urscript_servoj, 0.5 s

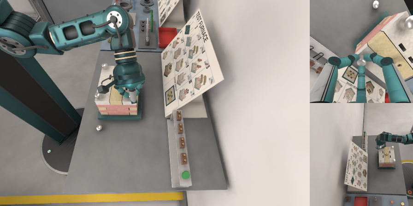R joints -39 13 93 -39 -95 -109, 427 189 152, 0 0 -100, -77 64 0, 15, tips 0 -15 152, 14 8 152, -15 8 151. Torso joints 814. Base. Camera 653 -37 605, -26 47 -85, 83 56 5
servoj([-0.6741, 0.2333, 1.6153, -0.6833, -1.6516, -1.9022])
rq_move(229)
set_thumb([0.000, -0.015, 0.152])
set_index([0.014, 0.008, 0.152])
set_middle([-0.015, 0.008, 0.151])
set_torso([0.814])
set_base([0.000, 0.000, 0.0000])

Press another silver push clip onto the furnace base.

servoj([-0.6744, 0.2348, 1.5849, -0.6818, -1.6313, -1.8851])
rq_move(254)
set_thumb([0.000, 0.007, 0.138])
set_index([-0.016, -0.009, 0.131])
set_middle([0.012, -0.008, 0.132])
